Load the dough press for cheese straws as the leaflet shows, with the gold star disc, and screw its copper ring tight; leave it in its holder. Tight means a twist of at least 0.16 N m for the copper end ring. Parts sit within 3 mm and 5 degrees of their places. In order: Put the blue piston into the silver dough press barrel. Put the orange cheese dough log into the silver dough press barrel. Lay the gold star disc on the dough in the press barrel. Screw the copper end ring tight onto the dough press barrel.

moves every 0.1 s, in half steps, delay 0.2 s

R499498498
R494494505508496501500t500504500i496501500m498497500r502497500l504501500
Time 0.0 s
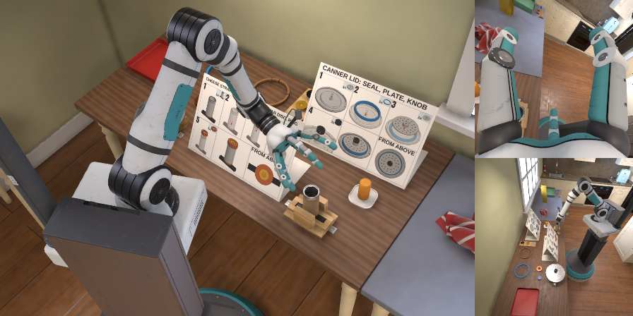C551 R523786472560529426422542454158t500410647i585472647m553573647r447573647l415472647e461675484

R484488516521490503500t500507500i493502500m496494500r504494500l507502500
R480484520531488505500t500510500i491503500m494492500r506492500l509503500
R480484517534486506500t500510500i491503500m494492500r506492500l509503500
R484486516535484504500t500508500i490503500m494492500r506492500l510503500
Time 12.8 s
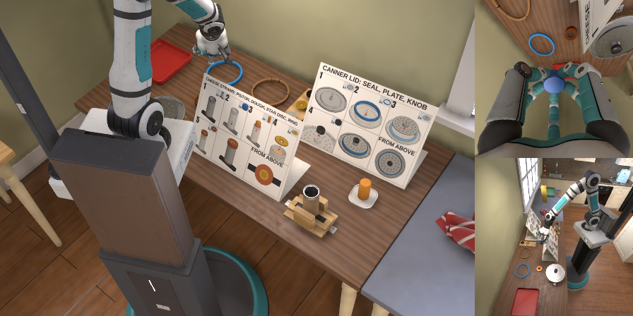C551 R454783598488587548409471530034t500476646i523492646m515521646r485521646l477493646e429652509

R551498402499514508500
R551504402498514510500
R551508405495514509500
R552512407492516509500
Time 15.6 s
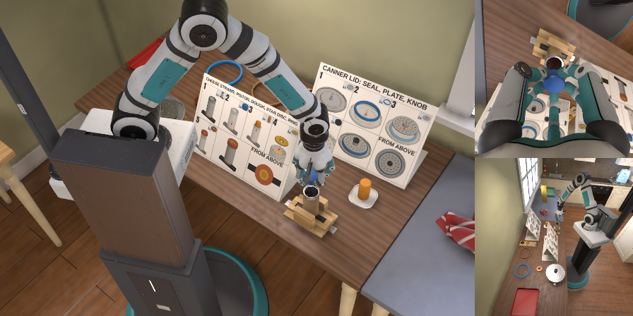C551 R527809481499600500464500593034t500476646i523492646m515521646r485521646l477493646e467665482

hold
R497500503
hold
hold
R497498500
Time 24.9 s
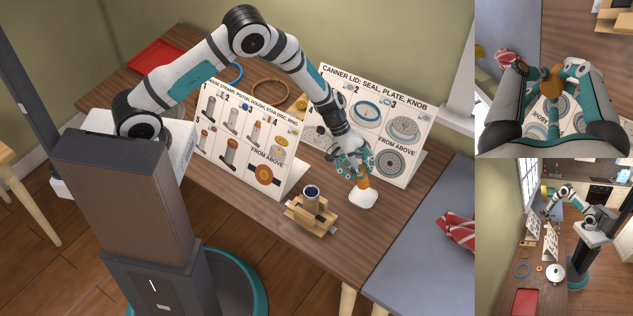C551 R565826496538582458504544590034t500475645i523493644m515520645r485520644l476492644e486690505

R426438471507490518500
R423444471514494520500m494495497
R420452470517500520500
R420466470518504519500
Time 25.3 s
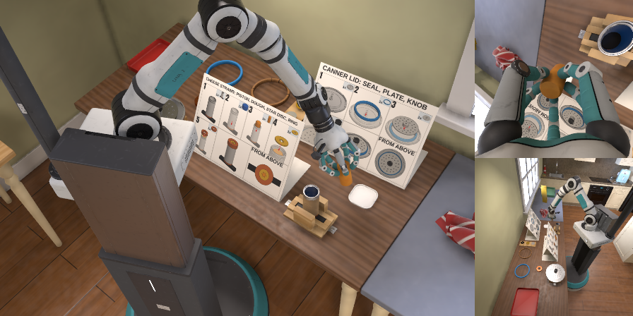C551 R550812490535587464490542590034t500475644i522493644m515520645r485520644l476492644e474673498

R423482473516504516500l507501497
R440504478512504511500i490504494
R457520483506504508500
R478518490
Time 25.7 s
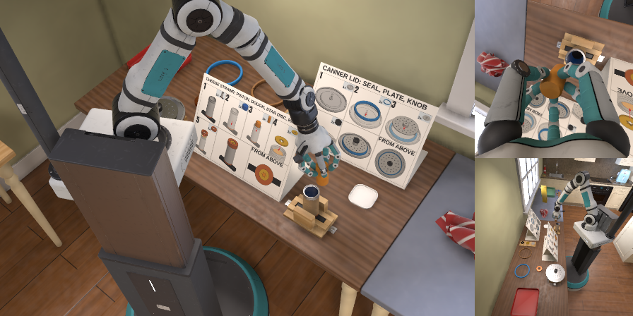C551 R532805484524594475486529595034t500475644i522493644m515521645r485520644l476492644e462661490

R492506496501502502500
hold
R498498501
R498500501
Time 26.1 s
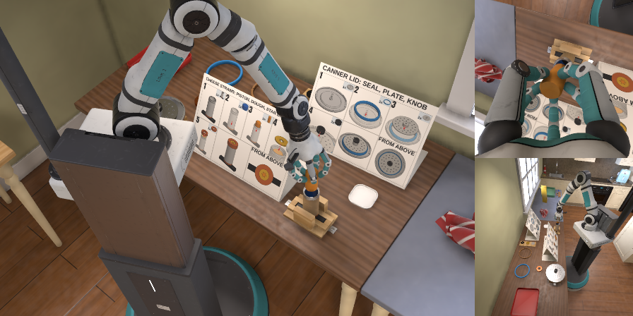C551 R527808482520595478487525596034t500475644i522493644m515521645r485520644l476492644e462661489

R498514501l506502497
R500528500
R500538500i489504494
R498540501
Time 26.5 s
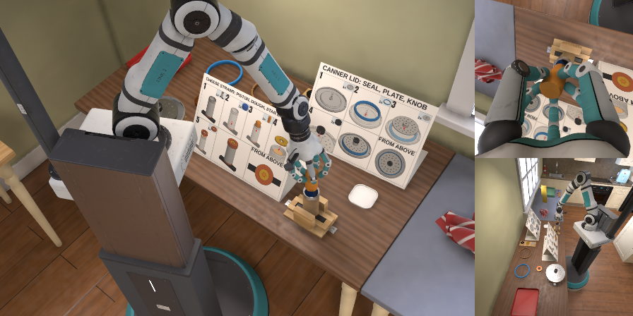C551 R527809482520595478487525596034t500475644i522493644m515521645r485520644l476492644e463662489

R498540501r509493495
R498536501m495495497
R497530500l506502498
R497522500
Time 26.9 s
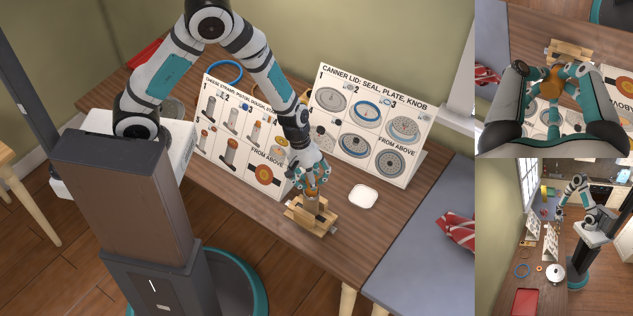C551 R527818482520595478487525596034t500475644i522493643m515521645r485520644l476492644e470667490

R497510500
R497502500
hold
hold
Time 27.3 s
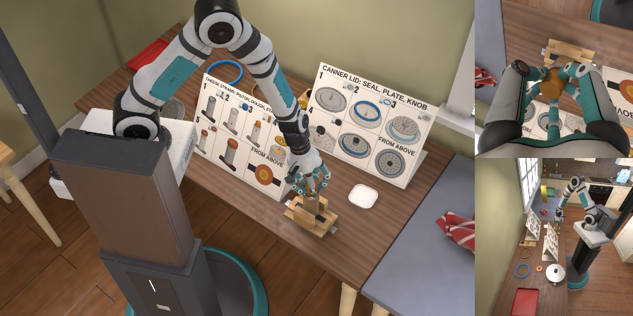C551 R527824482520595478487525596034t500475644i522493643m515521645r485520644l475492644e474671490

Rt500502499i494502497m497497499r504496498l503501499
Rt500499500i499500500m500499500r500499500l501500500
Ri501500500m500501500r500501500l499500500
Rt500499500m500501500
Rt500499500i501500500m500501500r500501500l499500500
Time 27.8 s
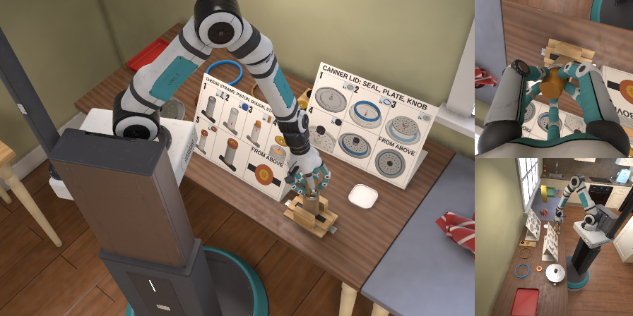C551 R527824482520595478487525596036t500474645i523492644m515521645r485520645l475492645e474671490

Rm501501500l499499500
Rt500495500i505498500m503504500r497504500l495498500
Rt500493501i508497501m505506501r495506501l493498501
Rt500493501i508497502m504506501r495507501l493498501
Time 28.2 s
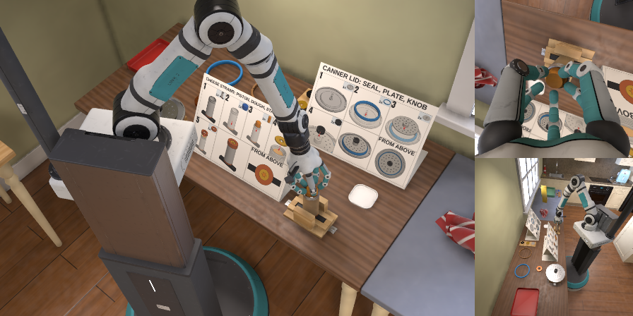C551 R527824482520595478487525596038t500473645i524492644m516522645r484522645l474492645e474671490

Rt500495501i506498502m503504501
Rt500497501i504499502l497499501
Rt500498501
Rm501501500
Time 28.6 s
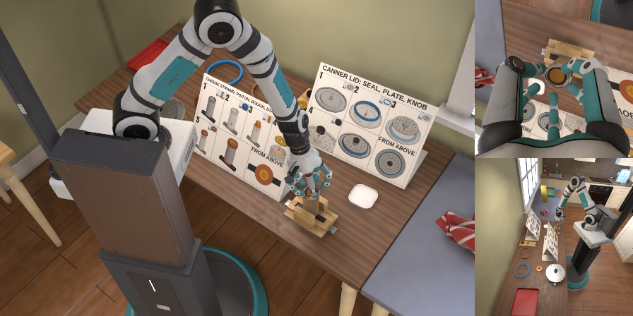C551 R527824482520595478487525596054t500465646i532489646m520528646r479528646l467489646e474671490

Ri501500500
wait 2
R498468504t500497500i504499500m502503500r498503501l496499500
R499436511500498497500t500496500m502504500r497504500l496498500
R496414527502496493500m502503500
R493406542504496489500l498499500
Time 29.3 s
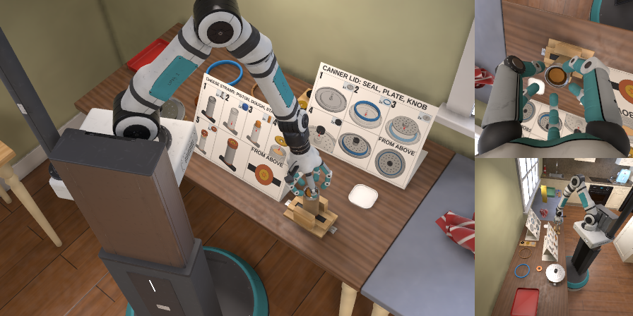C551 R527821482520595478487525596058t500463647i535489647m522530646r479530646l465489647e472669490

R492408559504496483500r499501500
R491414570505496481500
R489424580505496481500
R489434587506496479500
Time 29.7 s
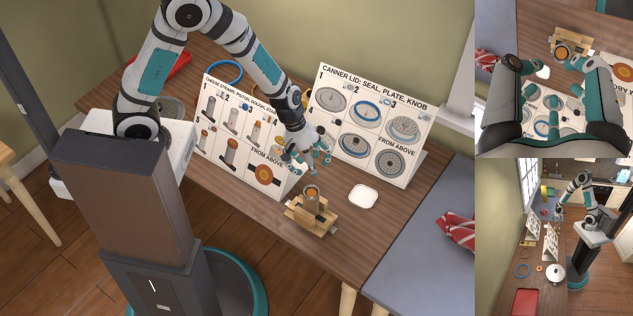C551 R526802491529594481486524596065t500459647i538488647m524533647r476533646l461487647e455658492

R489444596506496476500
R487452600506496476500
R487462602508496478500
R486472605507496481500
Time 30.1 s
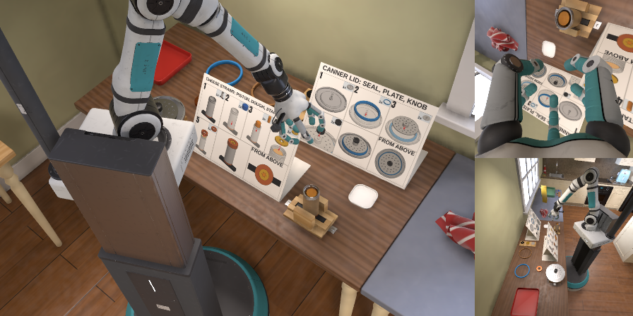C551 R525787510544588485487523597065t500459647i538488647m524533647r476533646l461487647e440651494

R483484608507498484500
R482494609505500488500
R482506609505500493500
R482516609505502496500
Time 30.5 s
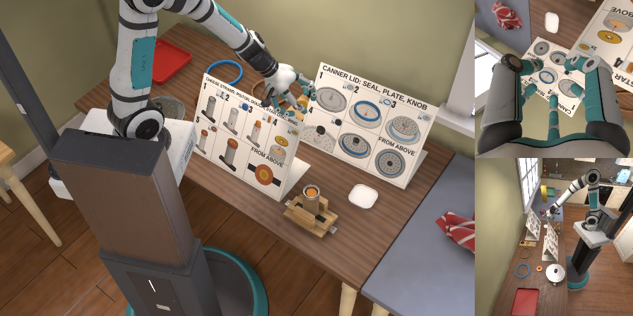C551 R522781533557581490489520597065t500459647i538488647m524533647r476533646l461487647e436651500

R482524606504504499500
R482532604504504499500
R483540601507506499500
R483548598507506499500
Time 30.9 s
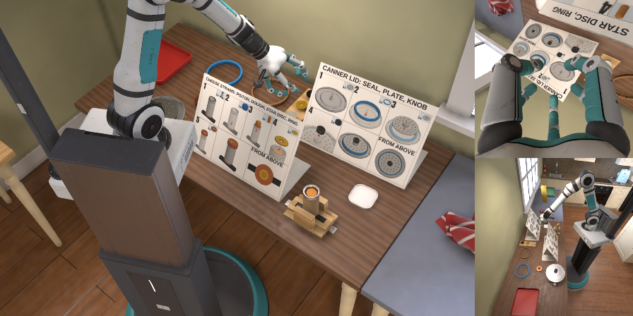C551 R518784557560580490491518598066t500459647i538488647m524533647r476533646l461487647e439656513

R485554594507506502500
R488560591507506505500
R493564585509508514500
R496568579511510522500
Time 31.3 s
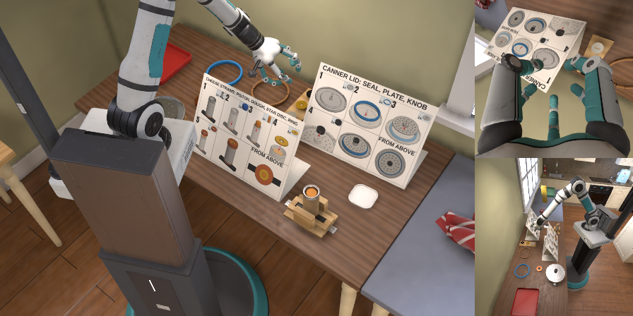C551 R514794579559580491496514599066t500459647i538488647m524533647r476533646l461487647e443666529

R504572570513510528500
R510574559511508532500
R519574547511508535500
R525576536511508535500
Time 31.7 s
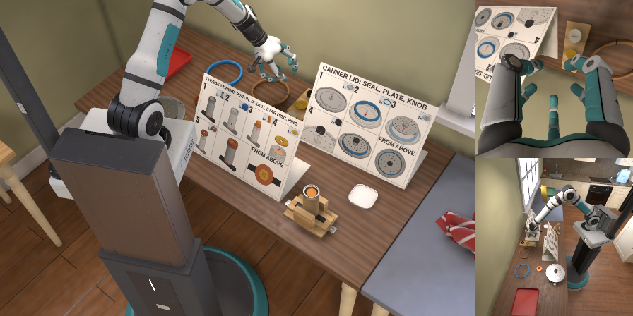C551 R513810597547588492502508600066t500459647i538488647m524533647r476533646l461487647e448680542

R535580523511508535500
R543584511508510535500
R550584497509510532500
R551580489508508528500
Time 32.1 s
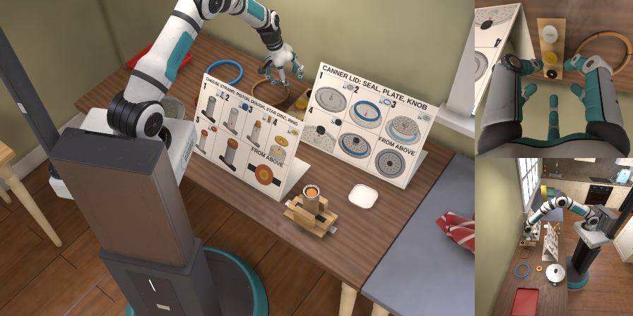C551 R517827606523597496508502600066t500459647i538488647m524533647r476533646l461487647e460697547

R544566484505506519500
R533552483503506510500
R517528489502504506500
R506508495
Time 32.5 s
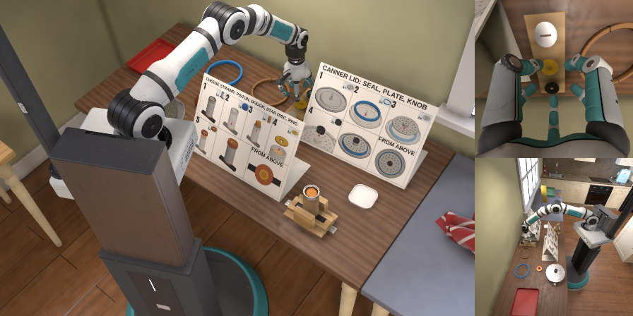C551 R527845605502600499514501599066t500459647i538488647m524533647r476533646l461487647e472718546

hold
hold
R497520500t500502500i498501500m499499500r501499500l502501500
R497542500t500505500i496501500m497496500r503497500l505502500
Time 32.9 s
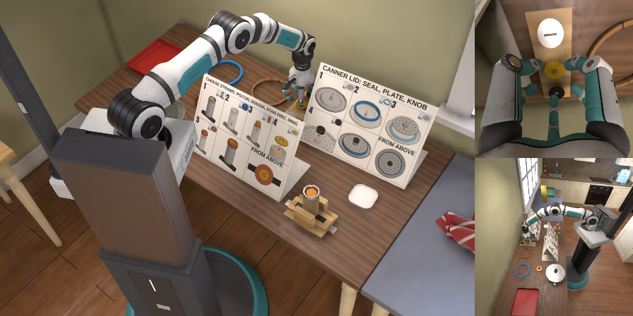C551 R530848604499600500516500599066t500459647i538488647m524533647r476533646l461487647e474723545

R497550497i496501500
R499538498t500501500m499499500r500499500l501500500
R499520498t500504499i493502498m496495498r503495499l506502498
Rt500501500i499500500m500499500r501499500l501500500
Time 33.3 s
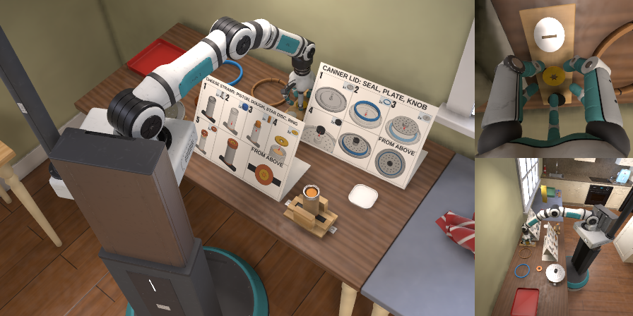C551 R529856604499600500516500599059t500463647i536489647m522530647r478531646l465489647e474730546

hold
Rm501501501
Rt500501500i499500500m499500500r500500501l501500500
Rt500505500i495502500m497497500r502497500l504502500
Rm497496500r504494500
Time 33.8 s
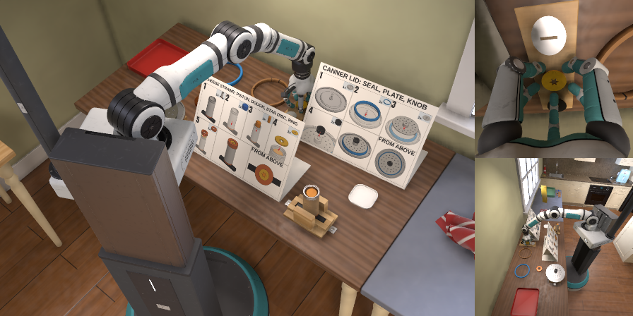C551 R530859604499600500516500599055t500465646i533489647m521529646r479529646l466489646e474733546

Rt500505500i495502500r503496500l504502500
Rt500505500i495502500m498496500r502496500l504501500
Rt500504500i496501500m497496500r503496500l504501500
Rt500501500i499500500m500499500r500499500l501500500
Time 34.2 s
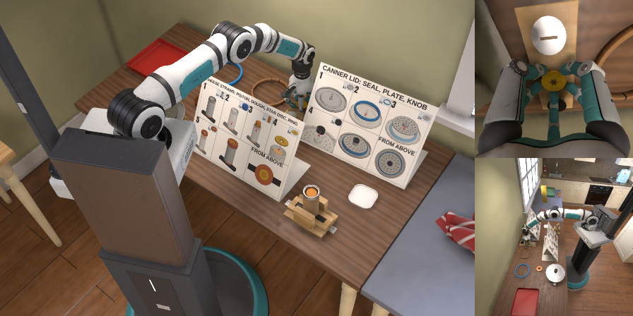C551 R530859604499600500516500599045t500470646i528491647m518525646r482525646l471491646e474733546

R497490497t500502499i496501498m498497498r503496498l504501498
R497482497
R499468498l503501499
R499456498m498498499
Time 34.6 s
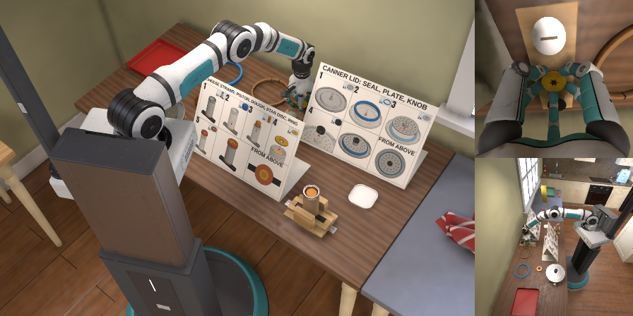C551 R529857604500600500516500599041t500472647i526491647m517523646r483523646l473491646e474732546

R499448498
R499450498r502498499
R499468498
hold
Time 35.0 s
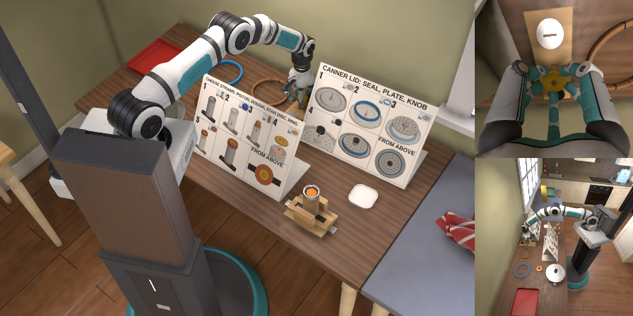C551 R529849604500600500516500599041t500472647i526491646m517523646r483523646l473491646e474724546

hold
hold
R486472509504500499500
R471444519507500499500
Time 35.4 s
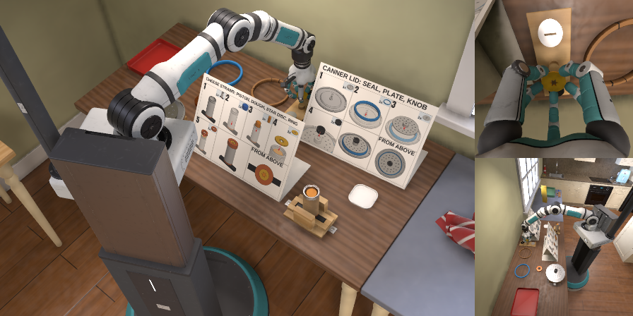C551 R529846604500600500516500599041t500472646i526491646m517523646r483523646l473491646e474721545

R460420521513500497500
R455414514520502496500
R457406502524502498500
R463406487524500498500
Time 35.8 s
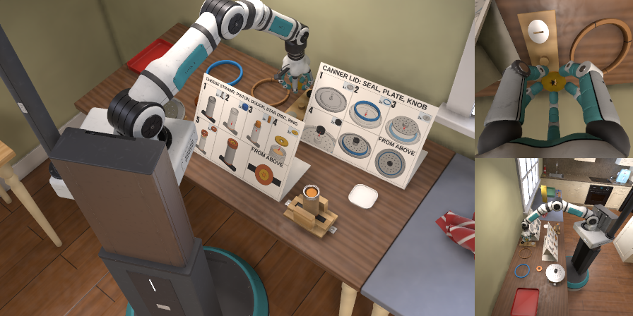C551 R523834608501600507516492598041t500472646i526491646m517523646r483523646l473491646e470710545

R472408466526500499500
R482412447526500499500
R493420430526500497500
R500430419526498497500m499499500r502497499
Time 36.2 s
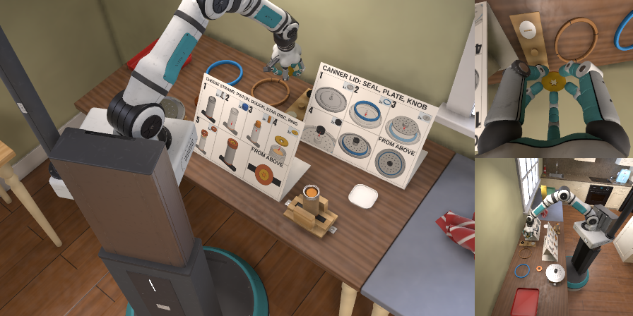C551 R516814604503596526517474595041t500472646i526491646m517523646r483523646l473491646e464686536

R505438410523498499500
R510444406522498498500
R513450403519496497500
R515454399516494497500
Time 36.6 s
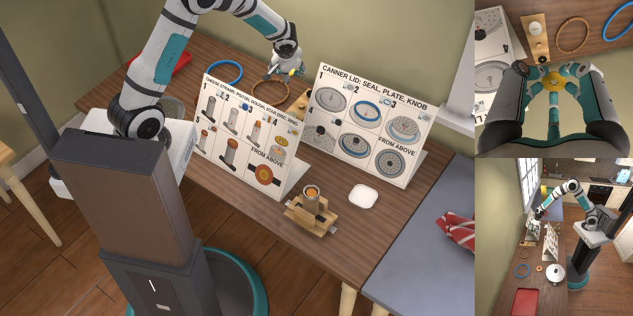C551 R517800587506590543515456589041t500472646i526492646m517523646r483523646l473491646e459669520

R516458395510494497500
R518462394505494496500
R518466394497492497500
R519472392491492495500
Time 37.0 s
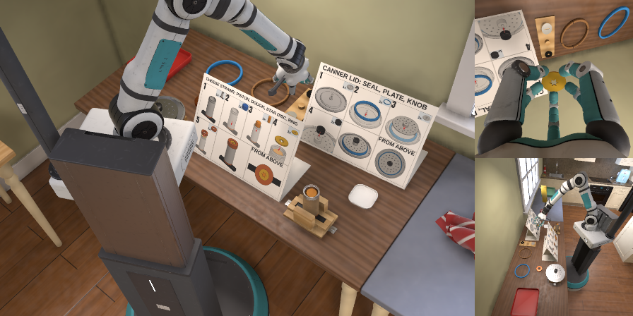C551 R520790566506585553511447584041t500472646i526492646m517523646r483523646l473491646e456661505

R518476394482490497500
R519480395473490499500
R521486394469488497500
R519494392469486497500
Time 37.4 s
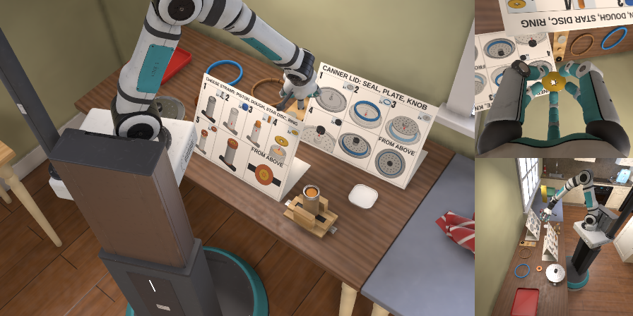C551 R524784542505589546504454589041t500472646i526492646m517523646r483523647l473491646e453657494

R515502391470486499500
R514512392470486499500t500502499i497501499r503497498
R511524394470486499500
R508536397473486499500
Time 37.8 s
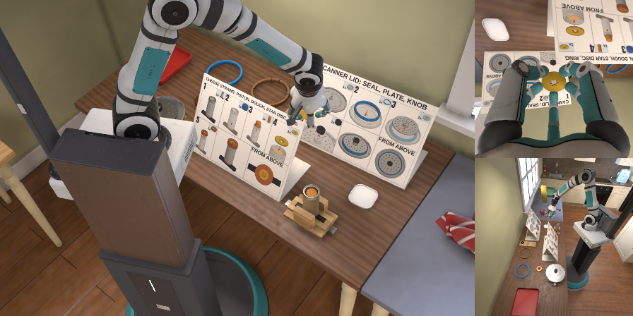C551 R528784519503596527494473596041t500472646i526492646m517523646r483523646l473491646e451655489

R503548401476484499500
R498560408479484500500
R494568419482486500500
R493570430484488500500
